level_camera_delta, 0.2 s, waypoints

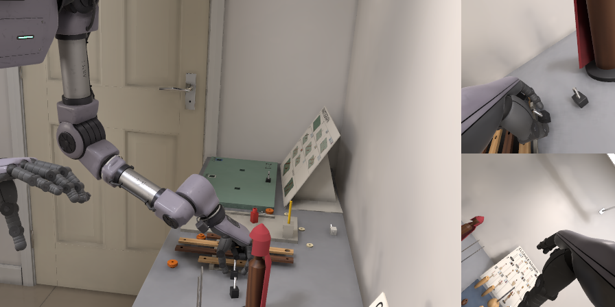R -247 344 691, 65 71 -27, 75 -64 14, 96, tips 15 -12 123, 26 105 124, 5 106 125, -16 106 122, -40 102 103. L 50 665 1117, 0 100 0, -99 0 -14, 16, tips 15 -24 124, 22 -68 125, 5 -44 74, -11 -40 66, -27 -38 60. Base. Camera 690, 2 31 95, 100 -6 0

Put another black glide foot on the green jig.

Ri500500500m500500500r500500500 L500500500500500500491t500492500i499508500m500500500r500500500l500500500 B500500500
